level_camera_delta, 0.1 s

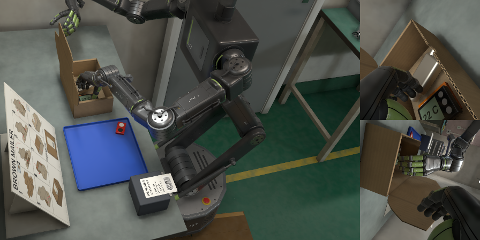R -288 1127 1441, -59 42 -69, 76 0 -65, 69, tips 15 5 124, 21 89 126, 4 88 125, -12 89 122, -28 91 109. L -133 1255 1216, -24 97 -10, 40 1 -92, 64, tips 15 -7 124, 21 -86 126, 4 -86 125, -13 -87 122, -28 -89 109. Base. Camera 2112, 14 73 66, 98 -19 0

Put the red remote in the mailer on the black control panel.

R500500500500500500499t500500500i500500500m500500500r500500500l500499500 L510457489500500500499t500500500i500499500m500500500r500499500l500500500 B500500500
